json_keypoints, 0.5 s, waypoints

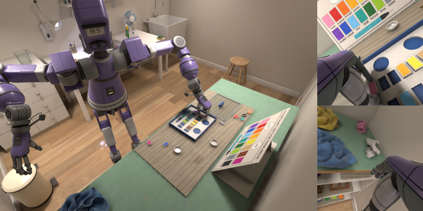R 312 -451 187, 0 0 -100, 91 -43 0, 96, tips 15 -12 123, 21 106 124, 4 106 125, -13 107 122. L 377 504 33, 0 0 -100, -96 -28 0, 22, tips 14 -21 124, 15 -72 126, 7 -44 66, -10 -42 59. Base. Camera 967 -173 854, -66 37 -65, 51 86 -3
{"right": {"points": [311.7, -451.0, 307.3, 259.4, -426.3, 187.2, 364.4, -475.6, 187.3], "thumb": [15.0, -12.1, 123.0], "index": [21.1, 105.7, 124.2], "middle": [4.0, 106.3, 125.3], "ring": [-12.5, 106.7, 121.6]}, "left": {"points": [377.0, 503.5, 152.7, 357.1, 497.7, 32.6, 397.1, 509.4, 32.7], "thumb": [14.4, -21.3, 124.3], "index": [15.1, -71.8, 125.7], "middle": [6.6, -44.2, 66.0], "ring": [-10.0, -41.5, 58.8]}, "base": [0.0, 0.0, 0.000]}

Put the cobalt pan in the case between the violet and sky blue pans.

{"right": {"points": [311.6, -450.4, 307.9, 259.3, -425.7, 187.9, 364.3, -475.0, 188.0], "thumb": [14.9, -12.0, 123.1], "index": [21.1, 105.6, 124.2], "ring": [-12.6, 106.7, 121.6]}, "left": {"points": [377.8, 500.6, 165.8, 357.9, 494.0, 45.9, 397.2, 506.0, 45.7], "thumb": [14.6, -20.8, 124.4], "index": [15.1, -71.7, 125.7], "middle": [6.7, -43.2, 74.4], "ring": [-10.0, -40.4, 66.2]}}
